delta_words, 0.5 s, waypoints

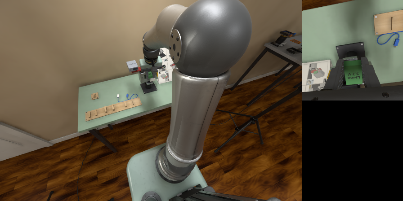R -4 453 513, -3 99 14, -97 1 -26, 29. Base. Camera 665, 0 81 59, 100 0 0

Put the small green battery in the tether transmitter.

R left 72 up 28 near 10 ccw 5 close 29 B500500500
